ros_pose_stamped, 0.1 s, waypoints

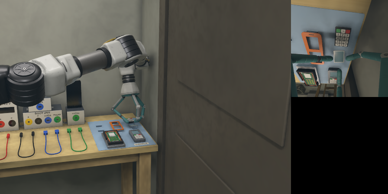R 471 -637 806, -34 -4 -94, -37 -91 17, 43, tips 0 -28 167, 24 13 167, -24 14 167. Base. Camera -1050 -264 1407, 92 -26 -28, -27 -96 1
pose: {position: {x: 0.4714, y: -0.6370, z: 0.8058}, orientation: {x: 0.964, y: -0.202, z: -0.163, w: 0.054}}
gripper: {position: 0.0428}
thumb: {thumb_x: 0.0000, thumb_y: -0.0281, thumb_z: 0.1671}
index: {index_x: 0.0241, index_y: 0.0134, index_z: 0.1672}
middle: {middle_x: -0.0240, middle_y: 0.0138, middle_z: 0.1674}
base: {forward: 0.0000, left: 0.0000, turn_left: 0.000}

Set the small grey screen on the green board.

pose: {position: {x: 0.4699, y: -0.6373, z: 0.8070}, orientation: {x: 0.964, y: -0.202, z: -0.163, w: 0.054}}
gripper: {position: 0.0429}
thumb: {thumb_x: 0.0000, thumb_y: -0.0281, thumb_z: 0.1670}
index: {index_x: 0.0242, index_y: 0.0134, index_z: 0.1671}
middle: {middle_x: -0.0244, middle_y: 0.0142, middle_z: 0.1674}
base: {forward: 0.0000, left: 0.0002, turn_left: 0.000}
